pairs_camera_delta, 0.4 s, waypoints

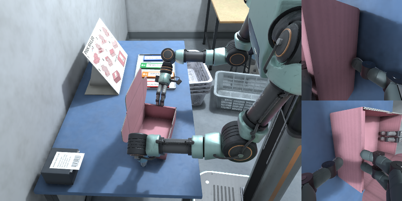R 48 15 1217, -17 98 -10, -17 -13 -98, 28, tips 0 -23 145, 12 22 146, -12 22 146. L -13 224 1059, 13 33 94, -20 93 -30, 15, tips 0 8 139, 12 -24 145, -12 -24 145. Base. Camera 877, -2 -76 -65

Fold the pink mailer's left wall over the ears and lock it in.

R: position x=+2 y=+7 z=+9 rotation rx=+1.3 ry=+0.6 rz=-0.8 grip=-16 index index_x=+0 index_y=-15 index_z=-4 middle middle_x=+0 middle_y=-13 middle_z=-4 | L: position x=+3 y=-17 z=-8 rotation rx=-6.3 ry=+0.0 rz=+0.1 grip=+5 thumb thumb_x=+0 thumb_y=+7 thumb_z=+5 index index_x=+0 index_y=+0 index_z=+1 middle middle_x=+0 middle_y=+1 middle_z=+1 | base forward=+0 left=+0 turn_left=+0.0
